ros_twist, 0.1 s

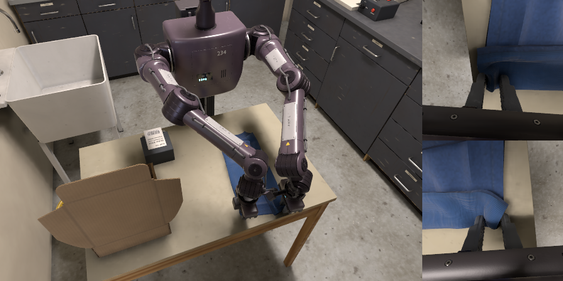R 586 -35 816, -10 1 -100, 99 -12 -10, 24. L 614 119 817, -12 1 -99, -99 12 12, 20. Base. Camera 1023 -309 1759, -64 22 -74, 32 95 0

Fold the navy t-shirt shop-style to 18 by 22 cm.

right_twist: {linear: {x: -0.012, y: -0.001, z: 0.000}, angular: {x: 0.04, y: 0.17, z: 0.00}}
right_gripper: {position: 0.018}
left_twist: {linear: {x: -0.006, y: 0.001, z: -0.008}, angular: {x: 0.06, y: 0.12, z: -0.01}}
left_gripper: {position: 0.016}
cmd_vel: {linear: {x: 0.000, y: 0.000}, angular: {z: 0.00}}
